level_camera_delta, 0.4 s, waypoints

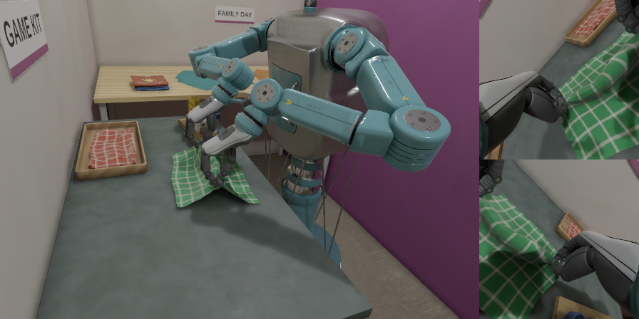R -88 367 785, 0 100 2, -95 0 -31, 0, tips 17 45 120, 21 59 124, 4 54 124. L -28 367 594, 0 100 -3, 95 1 30, 0, tips 18 -43 121, 21 -57 123, 4 -44 124. Base. Camera 425, 3 46 89, 100 -7 0

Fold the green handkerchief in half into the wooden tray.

R500495500500500501501t500507498i500493498m501495499 L500495500501500500500t499494498i500503500m500504498 B500501500
